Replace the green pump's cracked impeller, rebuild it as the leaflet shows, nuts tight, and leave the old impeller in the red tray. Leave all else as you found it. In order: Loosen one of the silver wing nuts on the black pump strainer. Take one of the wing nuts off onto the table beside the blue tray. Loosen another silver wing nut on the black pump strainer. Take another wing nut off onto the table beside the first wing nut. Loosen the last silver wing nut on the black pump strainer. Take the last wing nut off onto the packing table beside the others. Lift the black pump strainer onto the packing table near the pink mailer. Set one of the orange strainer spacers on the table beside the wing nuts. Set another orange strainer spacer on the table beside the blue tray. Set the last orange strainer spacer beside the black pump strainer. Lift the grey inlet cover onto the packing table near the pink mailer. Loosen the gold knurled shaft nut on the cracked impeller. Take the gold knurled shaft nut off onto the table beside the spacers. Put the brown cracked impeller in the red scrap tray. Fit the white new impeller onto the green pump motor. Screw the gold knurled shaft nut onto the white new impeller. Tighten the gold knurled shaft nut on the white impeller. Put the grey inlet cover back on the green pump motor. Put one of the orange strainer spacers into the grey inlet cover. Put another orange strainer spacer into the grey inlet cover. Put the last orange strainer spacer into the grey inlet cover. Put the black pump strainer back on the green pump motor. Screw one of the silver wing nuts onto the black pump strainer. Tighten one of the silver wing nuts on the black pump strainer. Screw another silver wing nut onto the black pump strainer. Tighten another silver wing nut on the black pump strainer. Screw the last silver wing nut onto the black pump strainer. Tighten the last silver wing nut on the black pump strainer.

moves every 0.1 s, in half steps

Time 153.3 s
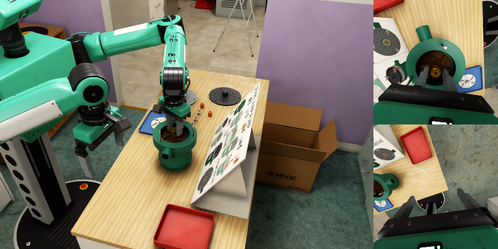C538 R450640391500600500455500411110e367606356 L491680468499600500434500575036e485623560

L498500500500620500500
L498498502500620500500e502512500
L498498502500620500500
L498498502500620500500
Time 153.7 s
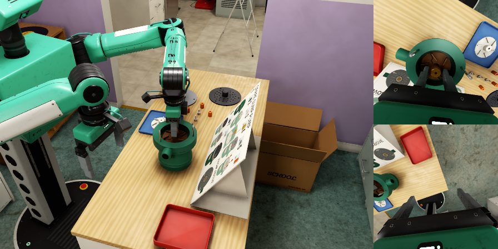C538 R450640391500600500455500411110e367606356 L491680468500600500514500599036e486626560

L498500502500620500500e504518496
L498498502498622500500
L498498500500622502500e502510498
L498498502500614502464
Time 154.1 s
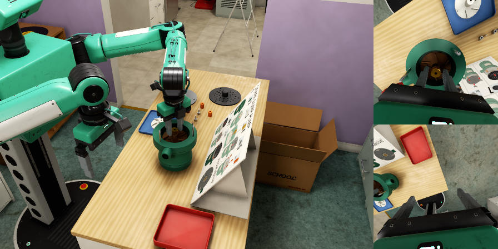C538 R450640391500600500455500411110e367606356 L491680468500600500585500553036e486629560

L498498500500576500500
L498498502500534500500
L498500502500510500500
hold
